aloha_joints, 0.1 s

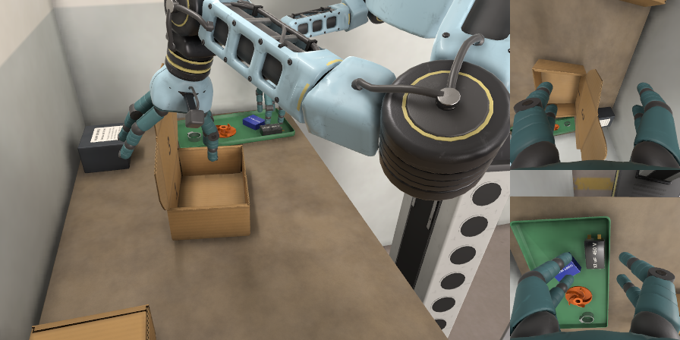R joints -33 36 1 122 30 -83 -82, 270 -321 69, 2 1 -100, -16 99 0, 64, tips 19 -39 131, 19 41 131, -19 41 131, -19 -41 131. L joints 39 45 -48 115 51 -86 -114, 482 150 250, 30 -17 -94, 93 26 25, 112, tips 19 66 131, 19 -66 131, -19 -66 131, -19 66 131. Torso joints 818. Base. Camera 393 693 554, -7 -83 -55, -100 8 -1
[0.681, 0.780, -0.838, 2.013, 0.894, -1.497, -1.984, 1.00, 0.019, 0.066, 0.131, 0.019, -0.066, 0.131, -0.019, -0.066, 0.131, -0.019, 0.066, 0.131, -0.581, 0.634, 0.018, 2.124, 0.531, -1.440, -1.424, 0.57, 0.019, -0.039, 0.131, 0.019, 0.041, 0.131, -0.019, 0.041, 0.131, -0.019, -0.041, 0.131, 0.818, 0.000, 0.000, 0.000]

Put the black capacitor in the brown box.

[0.681, 0.780, -0.838, 2.013, 0.894, -1.497, -1.984, 1.00, 0.019, 0.066, 0.131, 0.019, -0.066, 0.131, -0.019, -0.066, 0.131, -0.019, 0.066, 0.131, -0.581, 0.635, 0.009, 2.104, 0.532, -1.427, -1.435, 0.50, 0.019, -0.035, 0.131, 0.019, 0.036, 0.131, -0.019, 0.036, 0.131, -0.019, -0.036, 0.131, 0.818, 0.000, 0.000, 0.000]
